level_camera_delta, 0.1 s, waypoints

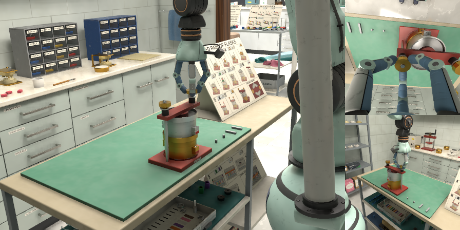R 47 293 1085, 0 100 0, -88 0 -48, 27, tips 0 -21 146, 19 10 146, -19 12 146. Base. Camera 499, -1 32 95, 100 4 0

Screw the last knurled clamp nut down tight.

R500499501499604501486t500514494i483491491m516487491 B500500500
